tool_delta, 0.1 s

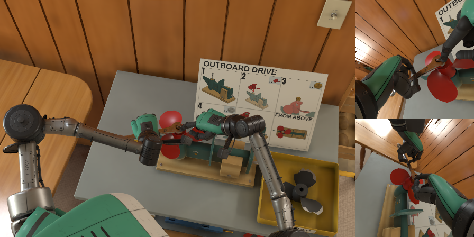R 67 1191 653, -14 99 9, -82 -17 55, 0, tips 32 78 94, 29 110 121, 6 41 64, -10 38 59, -22 37 55. L -88 1196 669, -4 97 22, 18 22 -96, 5, tips 17 -32 107, 19 -59 109, 7 -45 63, -11 -44 56, -22 -41 51. Base. Camera 1417, 0 86 52, 100 1 0

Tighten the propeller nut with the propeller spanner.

R500498506500500500501t501500500i500499500m500500500r500500500l500500501 L500500500500500500495t501494497i502509494m500500500r500500500l500500500 B500500500
